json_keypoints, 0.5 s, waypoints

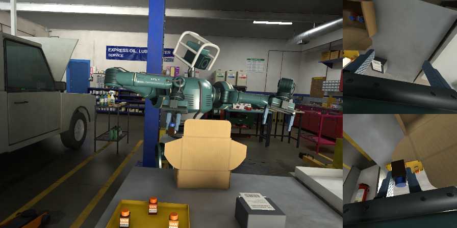R 396 -267 1068, 33 -24 -91, 58 81 0, 29. L 493 227 1088, 14 -31 -94, 42 88 -23, 110. Base. Camera 1301 -643 1243, -92 38 -12, 37 93 5
{"right": {"points": [356.6, -237.9, 1177.1, 382.2, -286.5, 1067.6, 410.7, -246.9, 1067.6]}, "left": {"points": [476.5, 264.0, 1200.7, 520.1, 284.0, 1072.9, 465.7, 169.7, 1102.6]}, "base": [0.0, 0.0, 0.000]}

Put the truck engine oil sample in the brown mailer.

{"right": {"points": [307.7, -123.0, 1018.5, 341.5, -174.1, 912.8, 367.4, -137.2, 912.9]}, "left": {"points": [476.5, 264.0, 1200.6, 520.1, 283.9, 1072.9, 465.7, 169.7, 1102.6]}, "base": [-0.1, 0.1, 0.000]}
